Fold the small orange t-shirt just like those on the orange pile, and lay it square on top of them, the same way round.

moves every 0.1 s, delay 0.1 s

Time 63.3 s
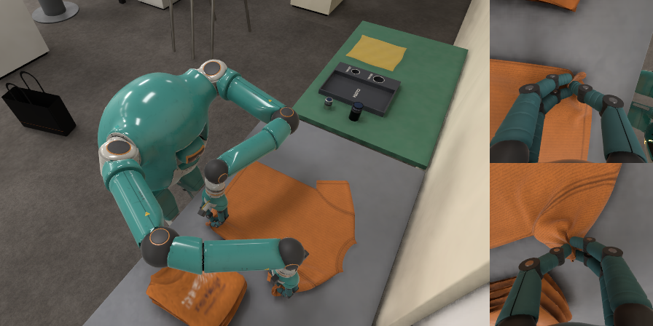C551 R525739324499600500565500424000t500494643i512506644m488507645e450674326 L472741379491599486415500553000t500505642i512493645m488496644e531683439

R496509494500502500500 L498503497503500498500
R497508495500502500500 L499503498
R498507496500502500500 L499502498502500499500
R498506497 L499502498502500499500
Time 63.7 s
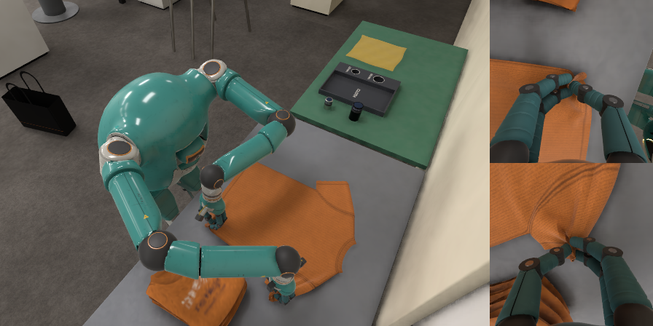C551 R523743321500600500562500422000t500494643i512506644m488507645e449676325 L471742378494599490415500553000t500505642i512493645m488496644e528683436

R499504498500501500500
L500500500501500499500
hold
hold
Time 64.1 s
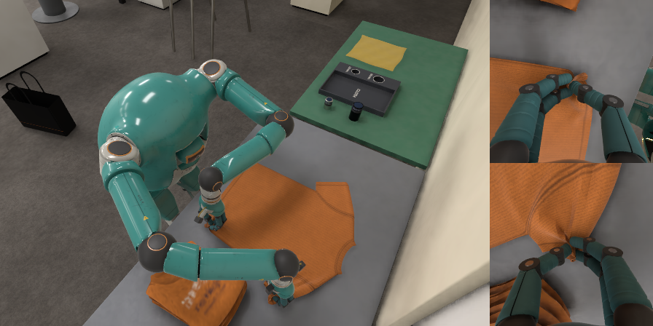C551 R522744320500600500561500421000t500494643i512506644m488507645e448677325 L471742378495600493415500553000t500505642i512493645m488496644e527682435

hold
R500502500
R500504500
Rt500514493i500490496m500489495
Rt500502499i500499500m500498499
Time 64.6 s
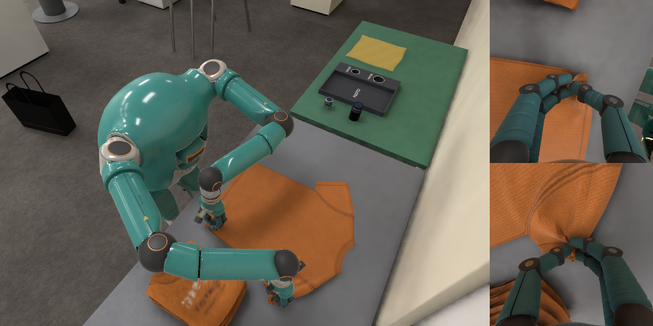C551 R522745320500600500561500421000t500494643i512506644m488507645e448678325 L471742378495600493415500553000t500505642i512493645m488496644e527682435

Rt500493502i500507502m500505501
Rt500492503i500508502m500506502
Rt500491503i500508502m500506502
Rt500491502i500509502m500508502
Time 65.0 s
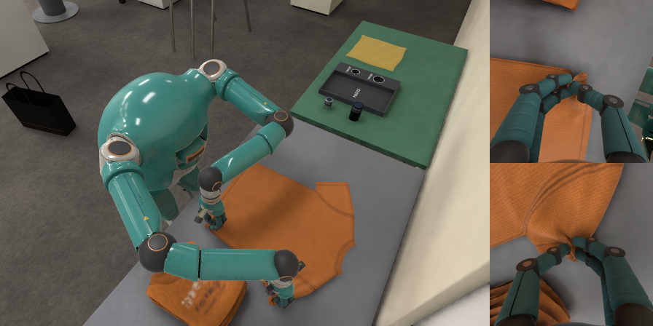C551 R522745320500600500561500421007t500488645i512511646m488511646e448678325 L471742378495600493415500553000t500505642i512493645m488496644e527682435

R499501500t500493501i500508501m500507501
Rt500494501i500507501m500506501
Rt500497500
Rt500496500i500506501m500505500
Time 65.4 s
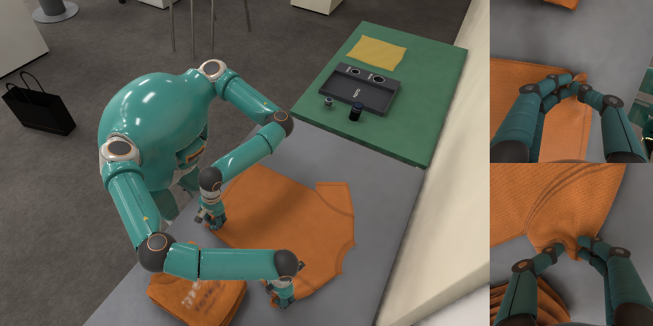C551 R522745320500600500561500421021t500480646i512518647m488518647e448678325 L471742378495600493415500553000t500505642i512493645m488496644e527682435

Ri500506501
Rt500495500i500508501m500506500
R499501500t500496499i500507500
Rt500495499i500509500m500506500
R499502500t500498499
